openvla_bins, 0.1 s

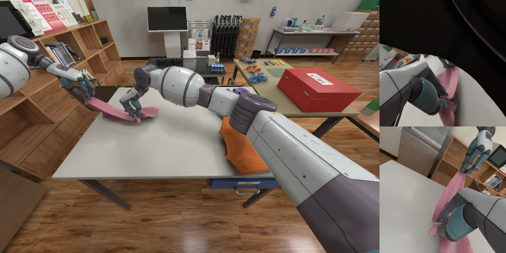R -303 -69 707, -1 69 72, -98 -15 14, 0, tips 22 47 153, 31 67 155, 5 64 154. L -545 -161 669, 9 68 72, -99 16 -3, 1, tips 20 -44 154, 29 -65 156, 6 -66 153. Base. Head 0 46. Camera 1356, 0 -70 -72

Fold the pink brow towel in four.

134 121 126 127 127 128 1 128 128 128 128 128 128 128 128 128 134 124 127 128 127 129 0 128 128 128 128 128 128 128 128 128 128 128 128 128 128
